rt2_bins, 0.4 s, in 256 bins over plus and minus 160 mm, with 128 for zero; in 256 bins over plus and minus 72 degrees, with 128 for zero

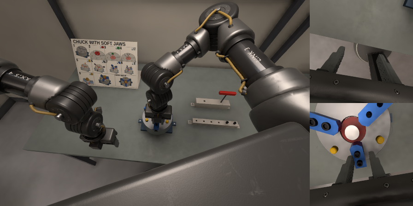R 379 -119 944, 0 0 -100, -38 -92 0, 32. L 333 120 973, 0 0 -100, -38 -92 0, 69. Base. Head -17 56. Camera 120 -23 1511, 54 -17 -83, -30 -95 0

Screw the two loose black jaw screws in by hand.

0 126 120 128 128 128 128 180 128 128 128 128 128 128 94 128 128 128 128 128
